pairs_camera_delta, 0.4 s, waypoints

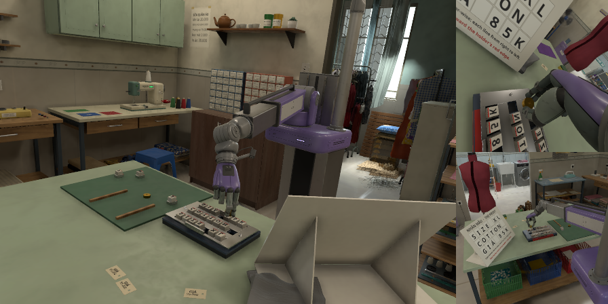R 5 170 929, -9 96 27, 11 28 -95, 18, tips 15 30 122, 24 62 123, 6 63 123, -8 29 64, -17 31 57. Base. Camera 518, 8 -96 -27

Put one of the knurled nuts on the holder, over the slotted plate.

position x=+35 y=+46 z=-9 rotation rx=+0.2 ry=-5.2 rz=-1.8 grip=-15 thumb thumb_x=+1 thumb_y=+10 thumb_z=-3 index index_x=-1 index_y=-5 index_z=-1 middle middle_x=+0 middle_y=-6 middle_z=-2 ring ring_x=+0 ring_y=+0 ring_z=-1 little little_x=+1 little_y=+0 little_z=+0 | base forward=+0 left=+0 turn_left=+0.0
